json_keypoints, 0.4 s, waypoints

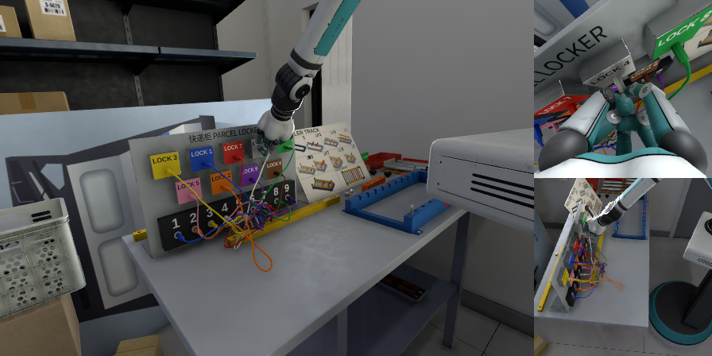R 685 299 242, 66 14 -74, -64 -41 -65, 25, tips 0 17 122, 9 5 144, -15 -21 74, 13 -15 97, -9 6 145. Base. Camera -130 504 386, 94 -23 -27, -26 -96 -7
{"arm": {"points": [605.6, 281.6, 330.9, 699.3, 307.8, 257.1, 670.2, 289.3, 227.5], "thumb": [0.0, 16.6, 122.3], "index": [8.6, 5.4, 144.3], "middle": [-15.1, -21.3, 74.1], "ring": [12.7, -14.7, 96.7], "little": [-9.0, 5.7, 144.7]}, "base": [0.0, 0.0, 0.000]}

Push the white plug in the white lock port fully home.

{"arm": {"points": [605.1, 281.2, 330.6, 701.5, 308.8, 259.7, 668.2, 288.2, 225.5], "thumb": [0.0, 27.9, 103.6], "index": [-3.7, -7.5, 139.8], "middle": [-13.3, -19.0, 89.1], "ring": [12.0, -16.9, 92.8], "little": [3.2, -7.4, 140.8]}, "base": [0.2, 0.0, 0.000]}
